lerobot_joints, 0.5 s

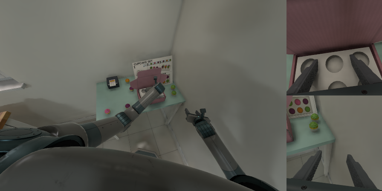R joints -7 34 -23 126 -5 -64 -136, 531 -292 137, 76 -4 -64, -6 -100 0, 69. L joints 28 -5 -35 75 -22 -83 -119, 718 65 96, 55 29 -78, 46 -89 0, 85. Torso joints 930. Base. Head 11 54. Camera 126 13 825, 57 12 -82, 20 -98 0
{"right_j1.pos": -7.4, "right_j2.pos": 33.8, "right_j3.pos": -22.5, "right_j4.pos": 125.7, "right_j5.pos": -5.0, "right_j6.pos": -64.0, "right_j7.pos": -135.9, "right_grip.pos": 54, "left_j1.pos": 28.3, "left_j2.pos": -5.2, "left_j3.pos": -34.6, "left_j4.pos": 75.4, "left_j5.pos": -22.0, "left_j6.pos": -83.1, "left_j7.pos": -118.5, "left_grip.pos": 67, "t1.pos": 930.4, "forward.pos": 0.0, "left.pos": 0.0, "turn_left.pos": 0.0, "pan.pos": 11.5, "tilt.pos": 54.5}

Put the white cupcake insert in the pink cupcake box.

{"right_j1.pos": -7.4, "right_j2.pos": 33.9, "right_j3.pos": -22.5, "right_j4.pos": 125.7, "right_j5.pos": -5.0, "right_j6.pos": -64.0, "right_j7.pos": -135.9, "right_grip.pos": 54, "left_j1.pos": 27.6, "left_j2.pos": -5.6, "left_j3.pos": -36.2, "left_j4.pos": 64.2, "left_j5.pos": -24.0, "left_j6.pos": -72.9, "left_j7.pos": -112.2, "left_grip.pos": 87, "t1.pos": 930.3, "forward.pos": -0.1, "left.pos": 0.0, "turn_left.pos": 0.0, "pan.pos": 11.4, "tilt.pos": 54.5}
